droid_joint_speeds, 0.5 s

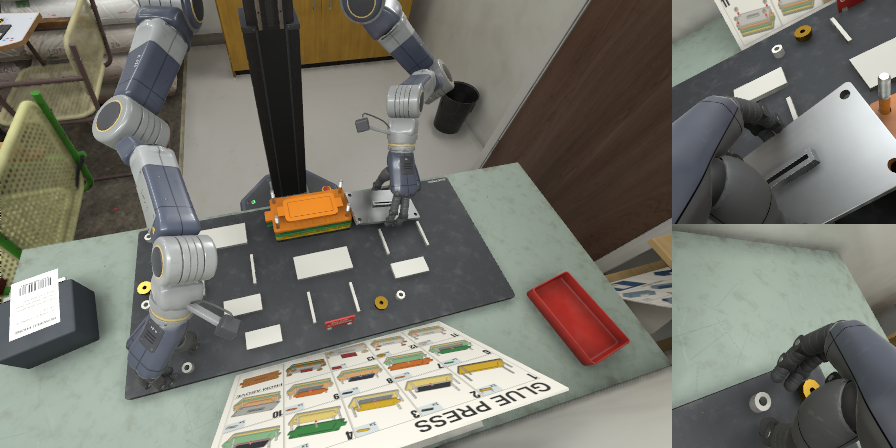R joints 15 75 -66 32 28 -74 70, 727 -292 53, 0 0 -100, 64 -77 0, 31, tips 15 24 124, 23 70 125, 6 70 126, -10 41 66, -21 39 60. L joints 64 48 -85 114 34 -74 48, 481 172 52, 2 -22 -97, -100 -7 0, 86, tips 15 4 124, 23 -97 125, 6 -97 125, -10 -41 57, -22 -41 52. Torso joints 544. Base. Camera 870 -79 654, -51 18 -84, 25 97 5

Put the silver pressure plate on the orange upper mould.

[0.00, 0.00, 0.00, 0.00, 0.00, 0.00, 0.00, 0.68, 0.000, 0.000, 0.000, 0.000, 0.000, 0.000, 0.000, 0.000, 0.000, 0.000, 0.000, 0.000, 0.000, 0.000, 0.000, -0.02, 0.05, 0.07, 0.03, 0.07, -0.06, 0.00, 0.26, 0.000, 0.000, 0.000, 0.000, 0.000, 0.000, 0.000, 0.002, -0.001, 0.001, -0.003, -0.003, 0.000, 0.000, 0.000, 0.000, 0.000, 0.000, 0.000]
